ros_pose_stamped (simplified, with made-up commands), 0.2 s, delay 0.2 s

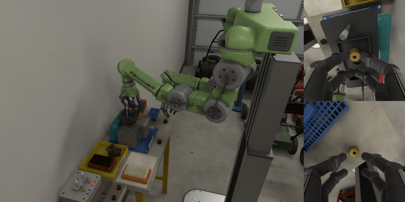R 384 -243 902, -12 10 -99, -64 -77 0, 28, tips 19 -22 147, 18 22 147, -18 22 147, -18 -22 147. L 547 19 1080, -4 -15 -99, 97 -22 0, 12, tips 19 14 146, 18 -14 146, -18 -5 143, -18 5 143. Base. Camera 156 1040 1771, 23 -83 -51, -96 -27 0
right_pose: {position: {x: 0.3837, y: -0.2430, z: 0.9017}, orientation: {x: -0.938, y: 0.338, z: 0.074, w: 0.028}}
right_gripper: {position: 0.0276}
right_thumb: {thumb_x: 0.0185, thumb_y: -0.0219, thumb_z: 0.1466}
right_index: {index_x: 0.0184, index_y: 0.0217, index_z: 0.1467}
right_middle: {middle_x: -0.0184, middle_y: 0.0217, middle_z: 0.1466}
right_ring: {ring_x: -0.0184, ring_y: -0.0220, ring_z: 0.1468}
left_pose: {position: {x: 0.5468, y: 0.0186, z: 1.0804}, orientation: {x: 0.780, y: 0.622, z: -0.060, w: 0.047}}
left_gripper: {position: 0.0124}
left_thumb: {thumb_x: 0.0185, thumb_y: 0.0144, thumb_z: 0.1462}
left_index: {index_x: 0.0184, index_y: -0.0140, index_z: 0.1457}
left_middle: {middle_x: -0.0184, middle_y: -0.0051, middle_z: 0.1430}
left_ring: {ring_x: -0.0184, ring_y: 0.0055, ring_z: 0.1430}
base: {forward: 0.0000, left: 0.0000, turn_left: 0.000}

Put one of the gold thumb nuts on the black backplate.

right_pose: {position: {x: 0.3835, y: -0.2429, z: 0.9019}, orientation: {x: -0.938, y: 0.338, z: 0.074, w: 0.028}}
right_gripper: {position: 0.0280}
right_thumb: {thumb_x: 0.0185, thumb_y: -0.0218, thumb_z: 0.1466}
right_index: {index_x: 0.0184, index_y: 0.0220, index_z: 0.1470}
right_middle: {middle_x: -0.0184, middle_y: 0.0221, middle_z: 0.1467}
right_ring: {ring_x: -0.0184, ring_y: -0.0217, ring_z: 0.1470}
left_pose: {position: {x: 0.5462, y: 0.0190, z: 1.0757}, orientation: {x: 0.779, y: 0.622, z: -0.060, w: 0.046}}
left_gripper: {position: 0.0000}
left_thumb: {thumb_x: 0.0185, thumb_y: -0.0032, thumb_z: 0.1382}
left_index: {index_x: 0.0184, index_y: 0.0107, index_z: 0.1338}
left_middle: {middle_x: -0.0184, middle_y: 0.0112, middle_z: 0.1345}
left_ring: {ring_x: -0.0184, ring_y: -0.0109, ring_z: 0.1345}
base: {forward: 0.0001, left: -0.0002, turn_left: 0.000}
